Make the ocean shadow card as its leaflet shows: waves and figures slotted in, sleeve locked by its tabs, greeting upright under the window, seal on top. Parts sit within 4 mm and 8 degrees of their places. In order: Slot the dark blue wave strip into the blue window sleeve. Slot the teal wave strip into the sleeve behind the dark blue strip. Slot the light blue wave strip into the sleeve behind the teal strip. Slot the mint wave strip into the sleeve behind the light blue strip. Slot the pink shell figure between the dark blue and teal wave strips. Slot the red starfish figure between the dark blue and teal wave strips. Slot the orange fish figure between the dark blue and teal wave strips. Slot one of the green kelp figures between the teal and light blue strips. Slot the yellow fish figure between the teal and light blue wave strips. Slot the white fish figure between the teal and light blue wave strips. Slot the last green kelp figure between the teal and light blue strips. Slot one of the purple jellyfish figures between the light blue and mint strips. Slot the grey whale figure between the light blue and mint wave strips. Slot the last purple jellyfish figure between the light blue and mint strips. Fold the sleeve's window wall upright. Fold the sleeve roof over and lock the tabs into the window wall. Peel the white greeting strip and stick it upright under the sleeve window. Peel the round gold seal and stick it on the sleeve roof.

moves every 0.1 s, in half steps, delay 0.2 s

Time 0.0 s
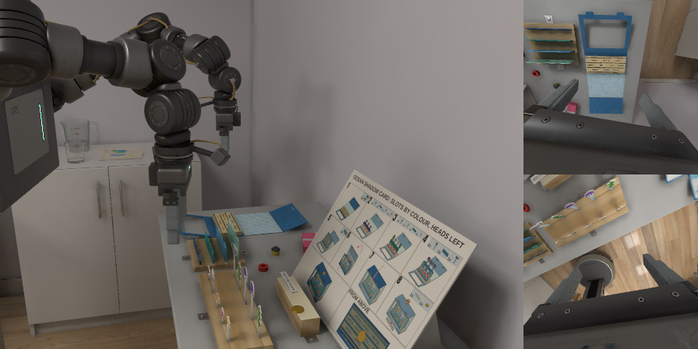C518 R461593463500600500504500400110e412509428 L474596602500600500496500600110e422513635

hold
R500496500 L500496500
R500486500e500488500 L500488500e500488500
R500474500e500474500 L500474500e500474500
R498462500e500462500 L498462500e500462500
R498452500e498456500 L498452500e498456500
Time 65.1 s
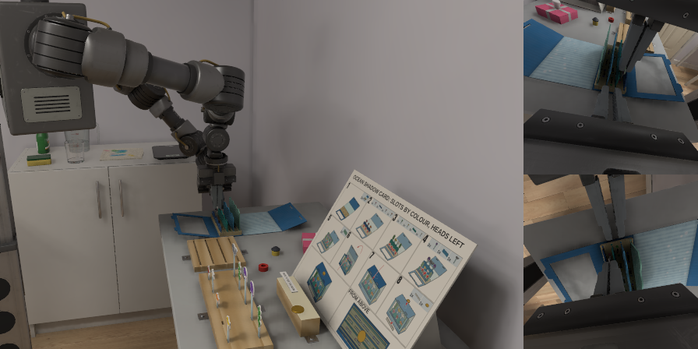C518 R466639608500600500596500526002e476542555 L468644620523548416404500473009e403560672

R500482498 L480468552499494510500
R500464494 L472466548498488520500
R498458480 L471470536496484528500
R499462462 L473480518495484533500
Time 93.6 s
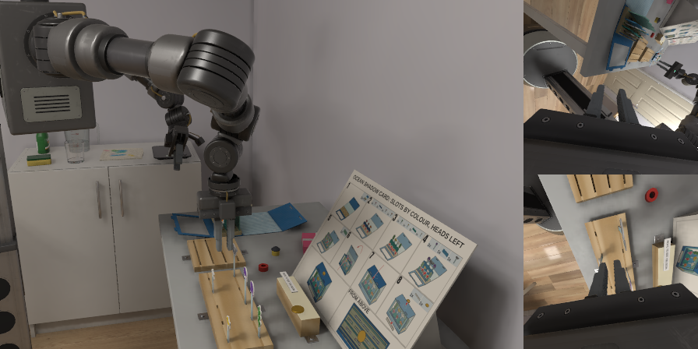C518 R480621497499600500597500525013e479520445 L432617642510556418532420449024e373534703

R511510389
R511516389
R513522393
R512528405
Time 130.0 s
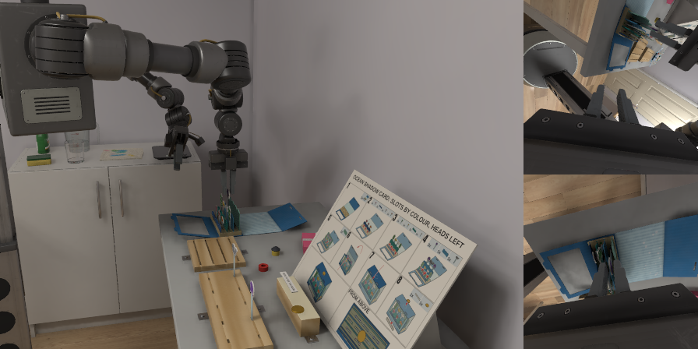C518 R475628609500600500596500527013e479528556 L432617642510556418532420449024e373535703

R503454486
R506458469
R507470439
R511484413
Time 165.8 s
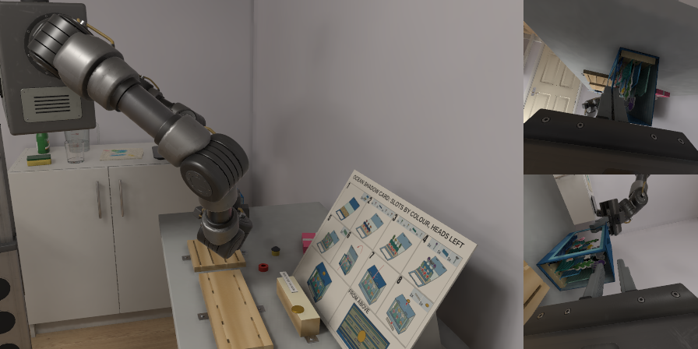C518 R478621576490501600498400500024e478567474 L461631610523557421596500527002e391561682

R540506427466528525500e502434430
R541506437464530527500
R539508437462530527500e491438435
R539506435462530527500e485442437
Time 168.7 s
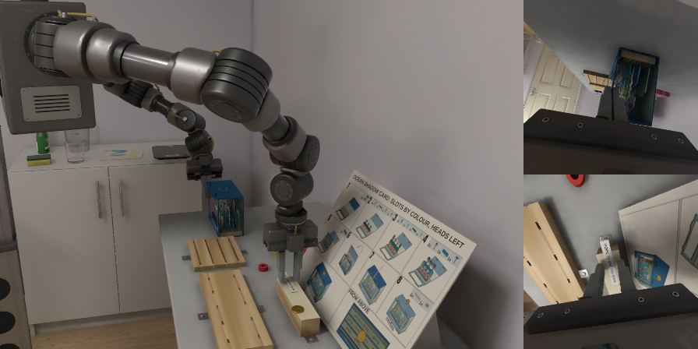C518 R516639498500600500597500525024e489527462 L461631610523557421596500527002e391561682

R500506500
R500504500
R500504502
hold
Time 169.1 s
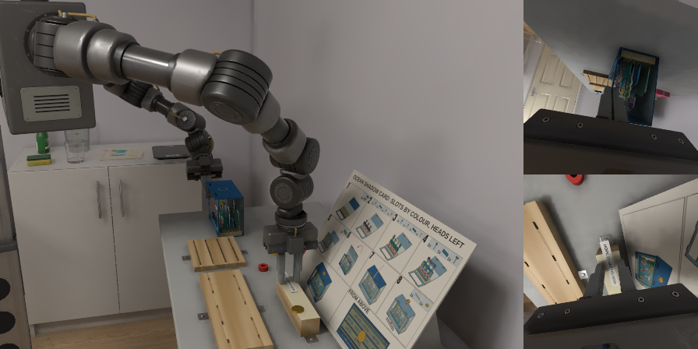C518 R516640498500600500597500525024e489528463 L461631610523557421596500527002e391561682

hold
R500504502500500500495
hold
R500504502500500500495
hold
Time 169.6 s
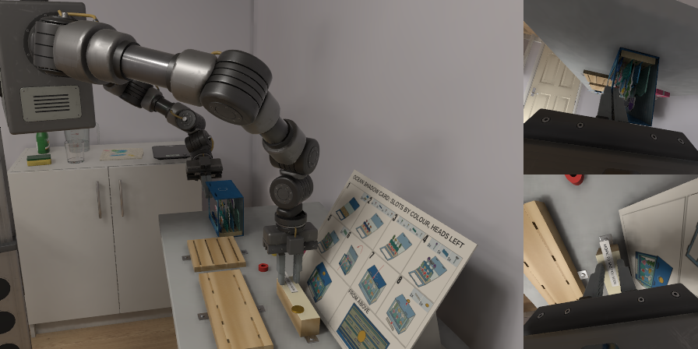C518 R516640498500600500597500525024e489528463 L461631610523557421596500527002e391561682

R500504500500500500495
hold
R500504500500500500495
R500504502500500500495
hold
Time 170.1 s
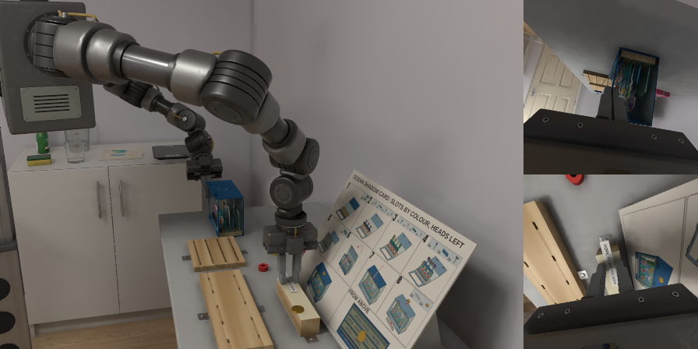C518 R516640498500600500597500525017e489528463 L461631610523557421596500527002e391561682

R500504502500500500495
hold
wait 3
R500484500 L504496500499496508500
R500462504 L508492501495492516500
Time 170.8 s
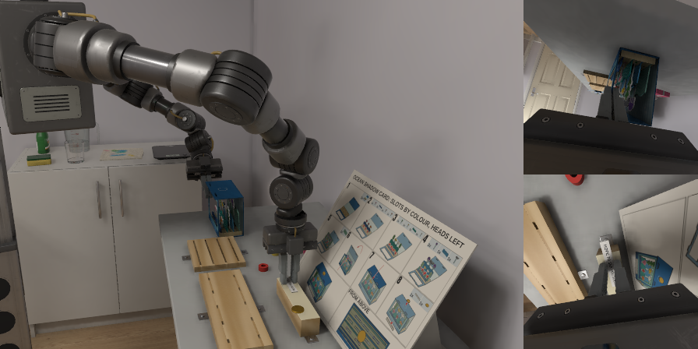C518 R516640498500600500597500525013e489528463 L461631610523557421596500527002e391561682

R493440519502498498500e499462486 L512486501492488525500
R483436537504494496500e499462490 L514482501490486529500
R467452565505490492500e504478506 L514482503488484531500
R457478590507486487500e512492525 L516482505486482531500
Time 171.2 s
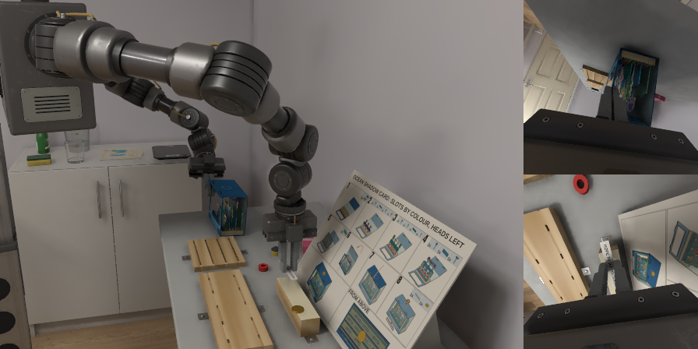C518 R515632501501600501596498526013e488524461 L463629610521556420594513533002e392561681

R452494602509484485500 L517486507486482531500
R454496604509482487500 L519488507486484529500
R452496602509482487500 L519490509484484529500
R452496600509484485500 L517490511482484530500
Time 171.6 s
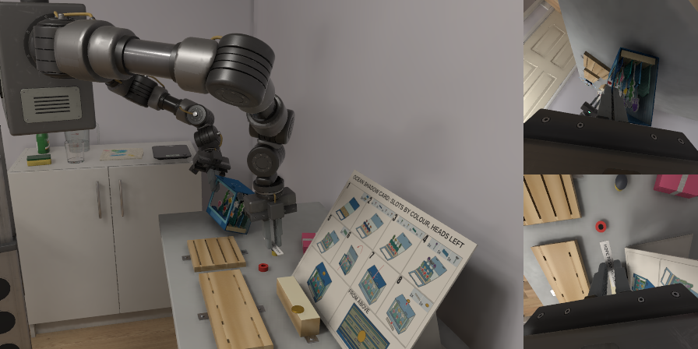C518 R506627519510599506593488536013e490522464 L466626611518553417583537542002e396560679

R452494600509484485500e520512573 L515492513482482530500
R452494602509482485500e519510583 L515494515482482528500
R452494604509482485500e515514589 L515498515482484526500
R450496604509484487500e510518598 L515500515480484526500
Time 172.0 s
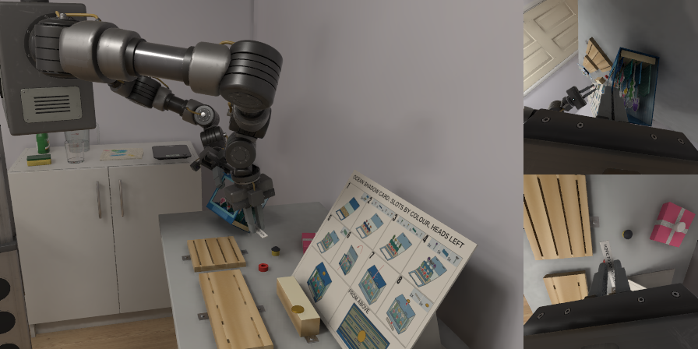C518 R497626540519597514586477546013e494525477 L469624614518547413568558545002e399560676

R450496602509484487500e504520602 L513500517478482526500
R454494600509482485500e500516602 L511502517480482526500
R452494602509482485500e494514607 L510504519480484522500
R450494604509482485500 L507506515481488520500
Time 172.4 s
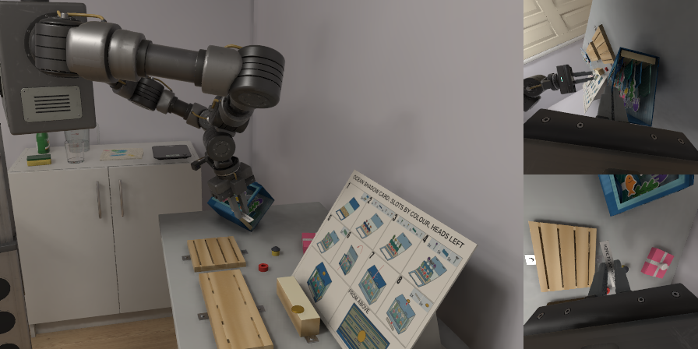C518 R487625561526594523577465554013e497528497 L472624617521537409549576542002e402562671

R452496604509484485500 L505506514487490515500
R456502600509486487500 L503504508493494509500
R471518591507488489500 L500504504496496504500
R486532577503492492500e477532560 L500502500
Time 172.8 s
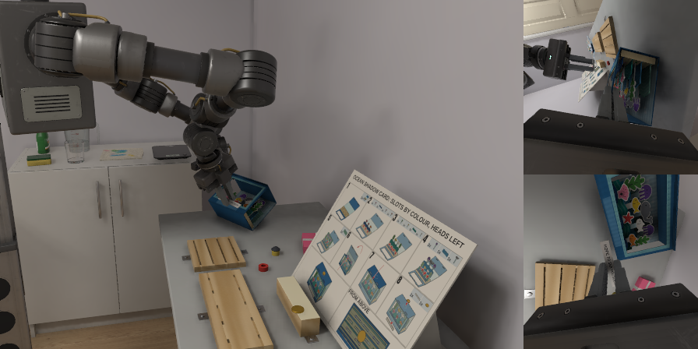C518 R477624583533589532566454560013e495531519 L474625620524529407536586536002e406563666

R498534554502496496500e483526537
R505528532e489520517
R507516511e498508502
hold
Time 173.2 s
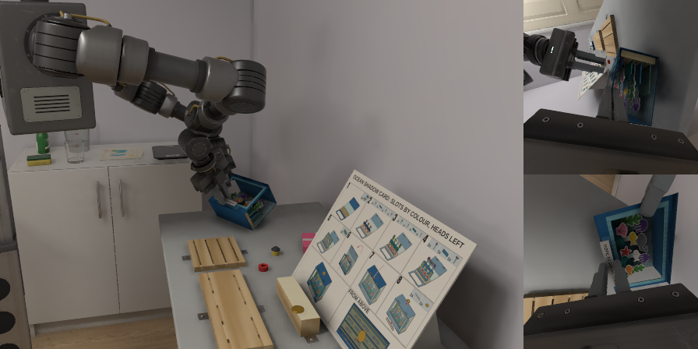C518 R474630598535587535561450562013e489537533 L474625621525528407534587536002e405563666

hold
hold
hold
hold
hold
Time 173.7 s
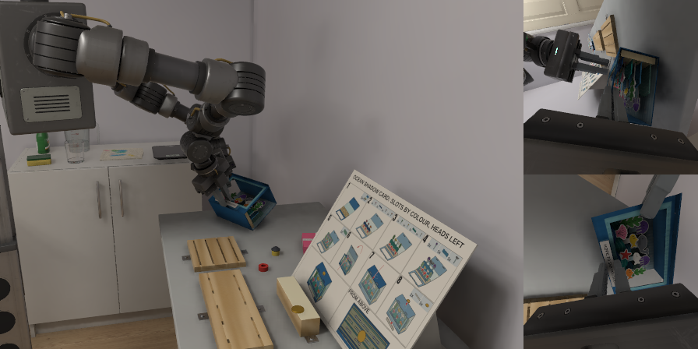C518 R475631598535587536561450562013e489538533 L474625621525528407534587536002e405563666

R500502498
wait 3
R500502502
R502506504
R502508504
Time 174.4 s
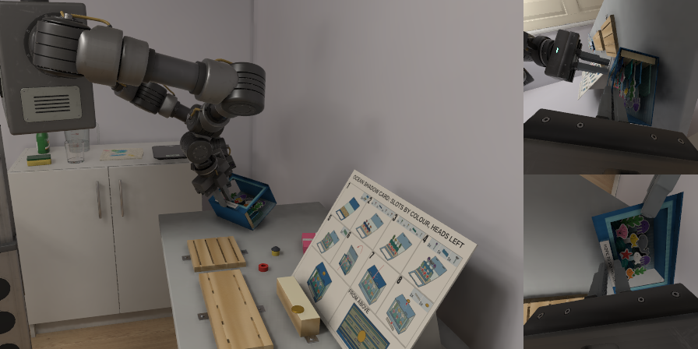C518 R475632598535587536561450562013e489539533 L474625621525528407534587536002e405563666

R502508502
R502506502
R502504502
hold
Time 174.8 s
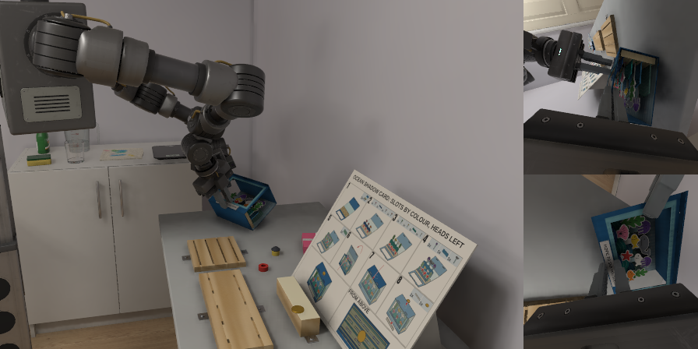C518 R475633599535587535561450562013e489540534 L474625621525528407534587536002e405563666

hold
R500500500
hold
hold
hold
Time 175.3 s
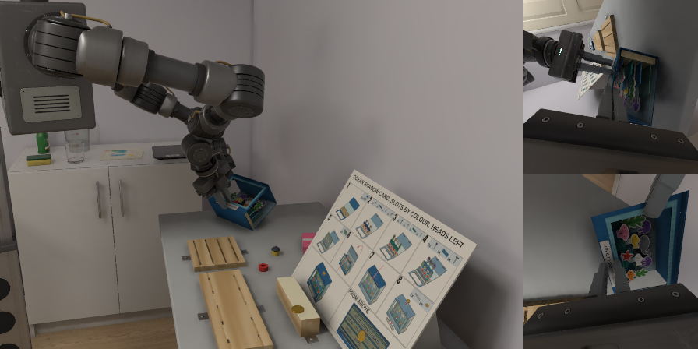C518 R475633599535587536561450562013e489540533 L474625620525528407534587536002e405563666

R500500500500500500510
R500500500500500500509
hold
hold
R500498500
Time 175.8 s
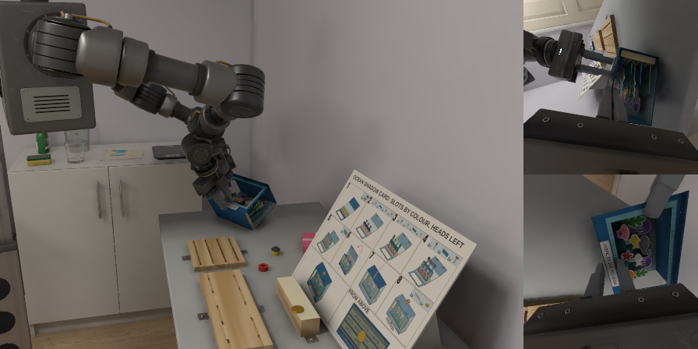C518 R475633599535587536561450562023e489540533 L474625621525528407534587536002e405563666

R498494498
R493494493
R487502485
R487510483
R491512489500498500500
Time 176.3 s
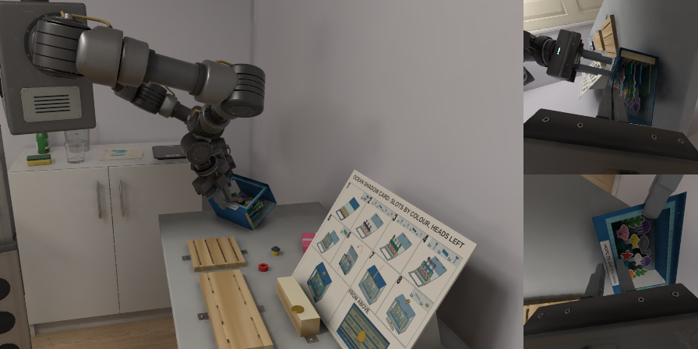C518 R474632598535587536561450562022e489540533 L474625621525528407534587536002e405563666

R498510498
R502508502
R502506504
hold
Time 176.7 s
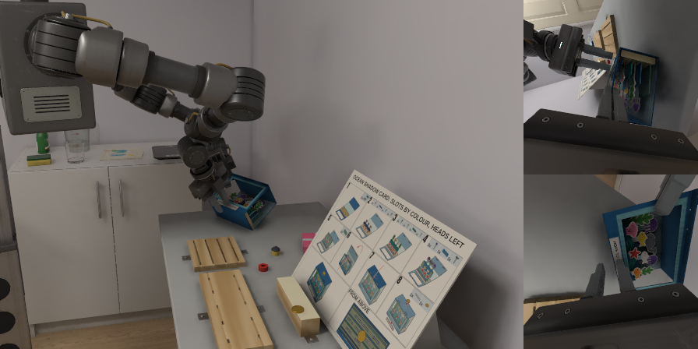C518 R473634596535587536560450562022e489541532 L474625621525528407534587536002e405563666

hold
R493484493500500500516
R488464481
R490450455498504502500e517464485
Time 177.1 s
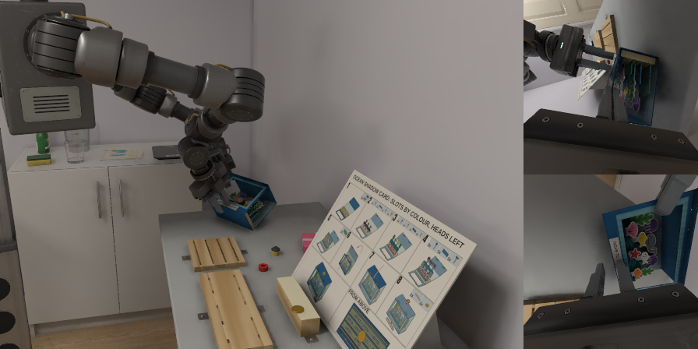C518 R473635596535587536560450562022e489542532 L474625620525529407534587536002e405563666

R502452428496506506500e523454462
R521470406495508508500
R538490397493508511500
R544502394491508511500
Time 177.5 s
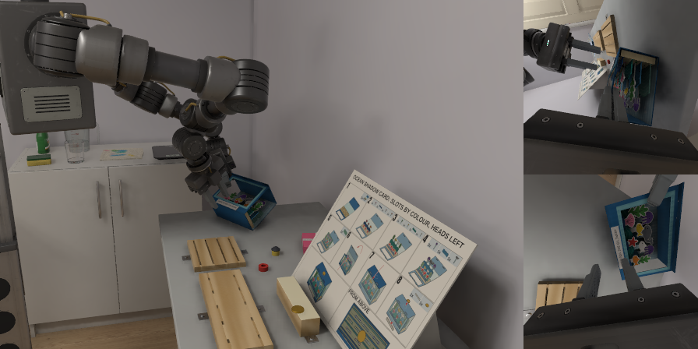C518 R471626588534588535562452562038e492535528 L474625621525528407534587536002e405563666

R546504394491510511500
R544504394493510511500e505480381 L498500494506504496500
R542504396493510511500 L495496490511508489500
R542502394493508511500 L493494487517512483500
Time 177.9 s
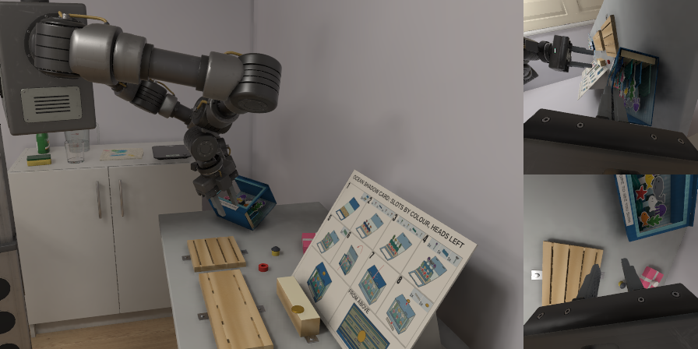C518 R480625566529592528569460560038e496532505 L474625620525528407534587536002e405563666

R544504396493508511500 L493492485520514478500
R544502396493510511500 L490494481522516474500
R544502396493510511500e473478408 L489496483522518474500
R542502396491510511500 L485498483520518474500
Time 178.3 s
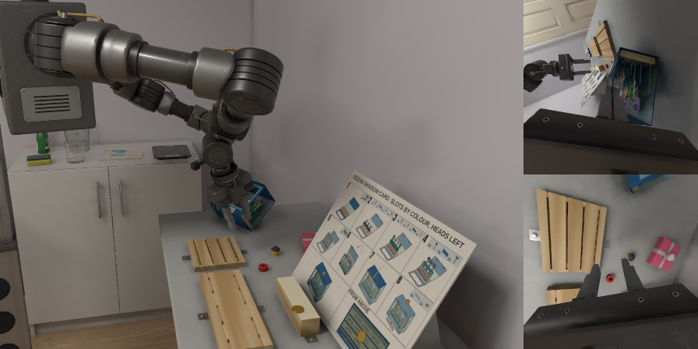C518 R488626544524595521576468557038e495528480 L473624618521536409546578541002e403562670

R542502396491510511500 L485500485518516472500
R542504394493510511500 L483504485518518470500
R542502396493508511500 L483504487518518472500
R544502398493508511500e472482448 L483506487516516473500
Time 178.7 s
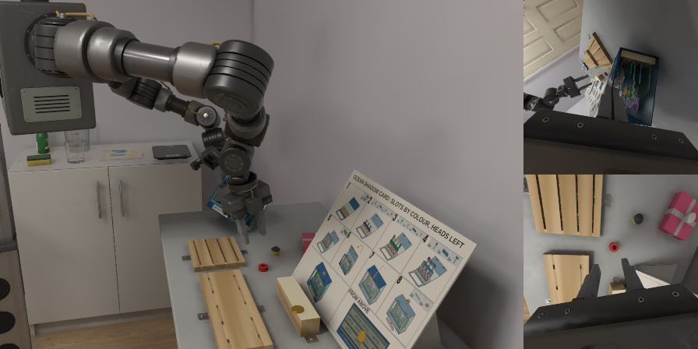C518 R497626522517597514582478553038e489524461 L470624614518545413565561545002e400561674

R544502398491510511500 L483510489516516471500
R544502396491510511500 L481512493514516471500
R542502398493510511500 L481512493514518471500
R542502396493510511500 L484514495514518469500
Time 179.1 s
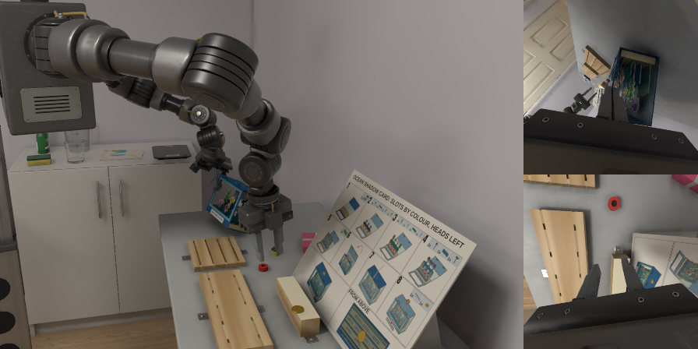C518 R506627501510599508587487548038e482521449 L467625611518552417581540543002e396561678

R540506398491510509500 L486516495514516469500
R535524413493508507500 L486516497510514473500
R527542434494506506500 L486516501508514475500
R515550465 L490514501507510481500
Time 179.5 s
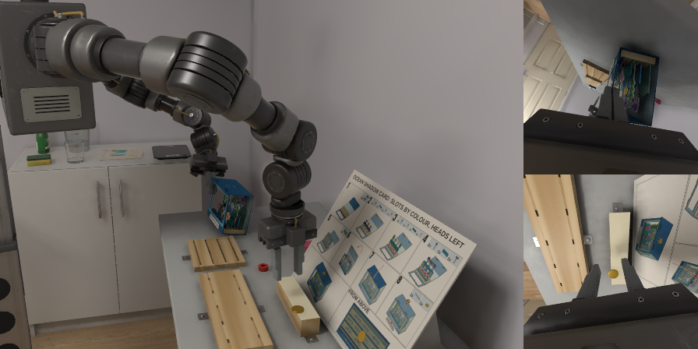C518 R515628479503600503590496543038e478520443 L463628610520556420592516535002e393561680

R507548487 L494510500505506488500
R500536500 L496506500502504496500
R498522500
R500510502
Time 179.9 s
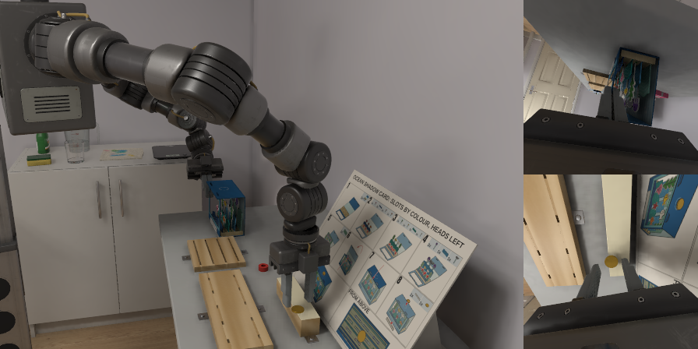C518 R519637470500600500592500540038e480525447 L461631610523557421596501528002e390562682

hold
hold
hold
hold
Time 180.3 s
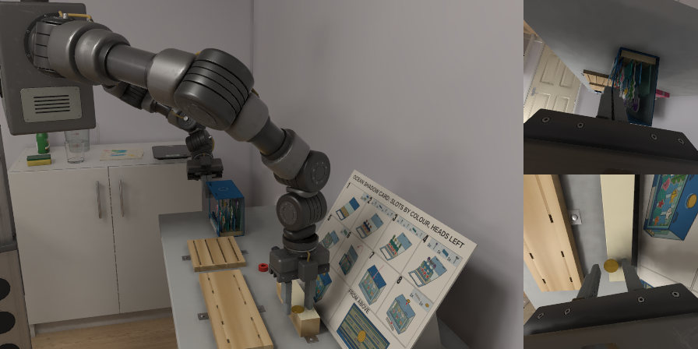C518 R519640470500600500592500540038e481527448 L461631610522557421596500527002e391562681

R500500500500500500495
hold
R500500500500500500495
R500500500500500500495
R500500500500500500495
R498500500500500500495
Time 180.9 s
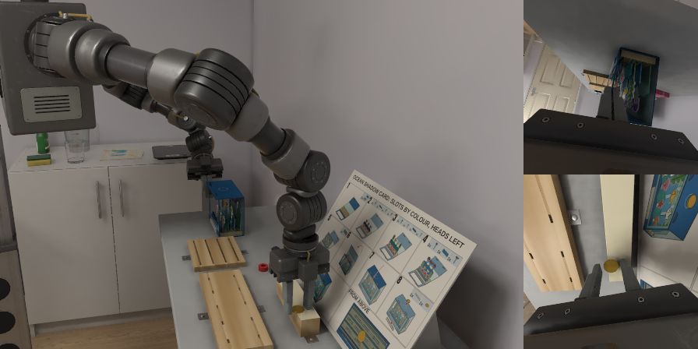C518 R519640470500600500592500540033e481527448 L461631610522557421596500527002e391562681

R498498500500500500495
hold
R500498500500500500495
hold
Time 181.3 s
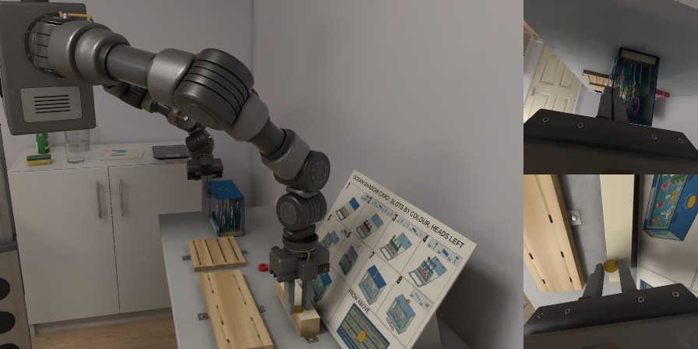C518 R519640470500600500592500540025e480527447 L461631610522557421596501527002e391562681

R500500500500500500495
hold
R500500500500500500504
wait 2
R500480500
R498456504
R493434519
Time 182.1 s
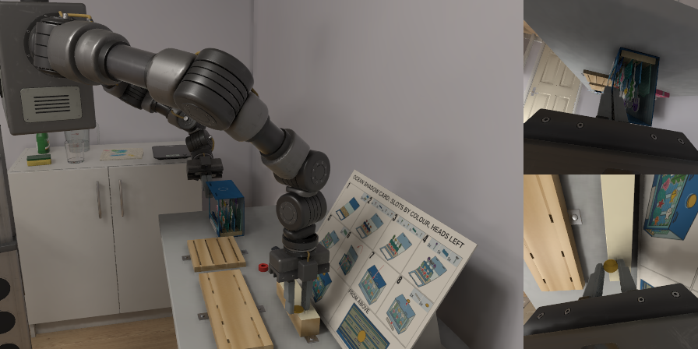C518 R519640470500600500592500540025e480527447 L461631610522557421596501527002e391562681

R485426539
R476440570
R465464593
R460480606 L500502500
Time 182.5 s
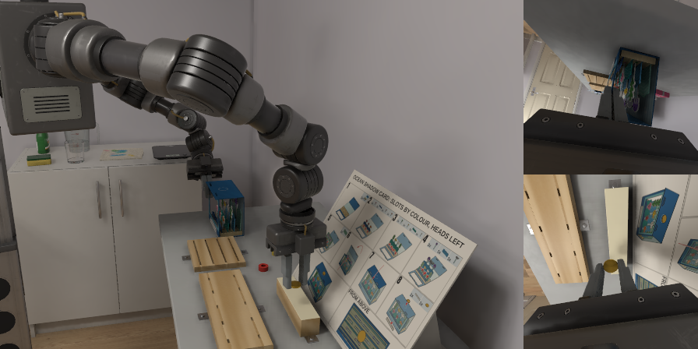C518 R517626476501600501592499540025e478521444 L461631610522557421596501527002e391562681

R460486607
R460488606500498502500e537494559
R458488606
R460488607
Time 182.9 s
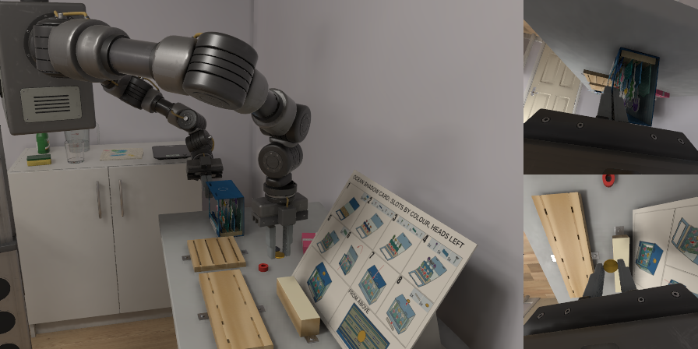C518 R509622497500600500592500540025e483520450 L461631610522557421596501527002e391562681

R458488608500500500500
R460488606
R460488606500498500500e532496594
R460486606
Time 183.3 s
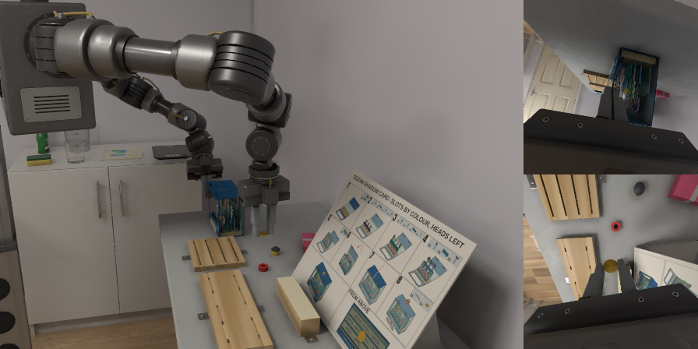C518 R500619519500600500591500541025e491520465 L461631610522557421596501527002e391562681

R460486607
R460486607
R460488606
R460486607
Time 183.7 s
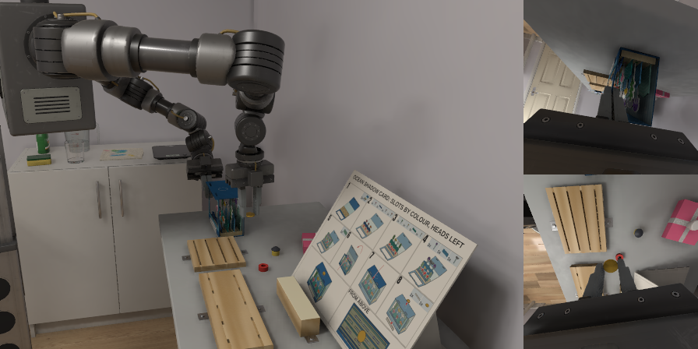C518 R492617541500600500591500542025e496520485 L461631610522557421596501527002e391562682

R460488607502498500500e497498611
R460490607e491496609
R462492607e485498608
R464496607e478502606
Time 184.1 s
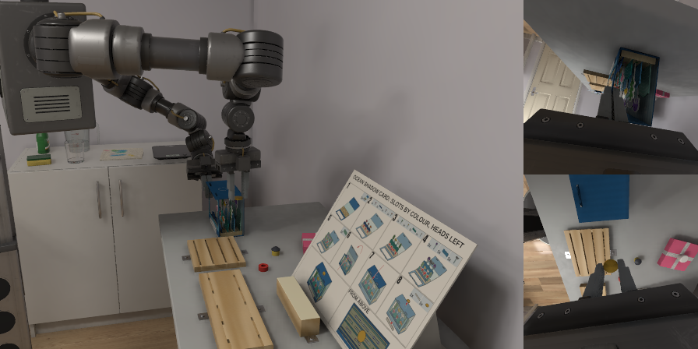C518 R484614564500600500591500542025e497520508 L461631610522557421596501527002e391562681

R469498609
R472506599
R475514584
R483524558
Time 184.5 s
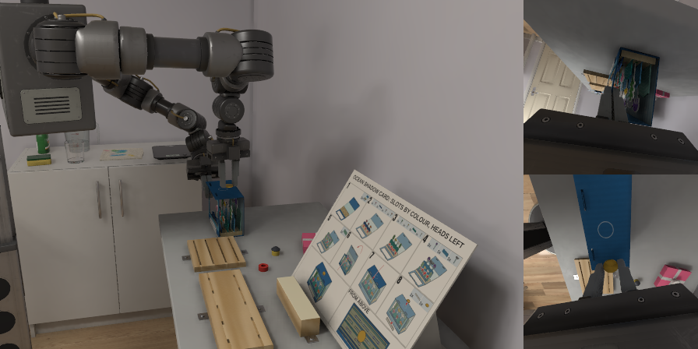C518 R476613586500600501591500542025e493520530 L461631610522557421596501527002e391563682

R493526533
R499518512
hold
hold
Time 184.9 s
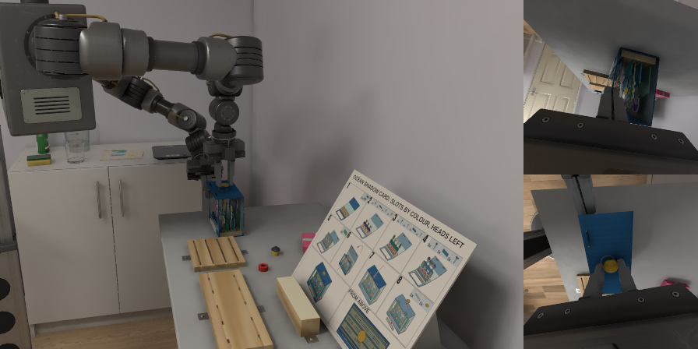C518 R473618597500600501591500543025e488524543 L461631610522557421596501527002e391563682

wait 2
R500504498
R498508498
R498510498
R500508500
